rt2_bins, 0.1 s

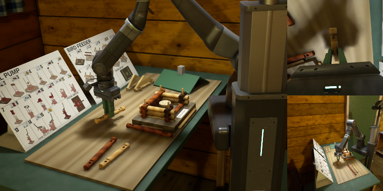R 109 533 55, 0 0 -100, 62 78 0, 19. Base. Camera -1163 256 669, 92 10 -39, 8 -100 -6

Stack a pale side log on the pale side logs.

0 132 120 138 128 128 116 220 128 128 128
